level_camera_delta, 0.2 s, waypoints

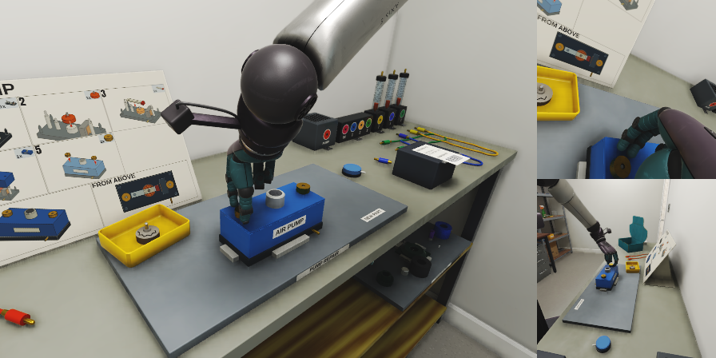R -28 270 443, 0 100 -1, -24 1 97, 32, tips 15 23 125, 24 70 125, 6 70 126, -10 40 65, -22 40 58. Camera 369, 2 45 90, 100 -5 0

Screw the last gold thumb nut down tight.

R502500499500437500499t500500500i500500500m500500500r500500500l500500500
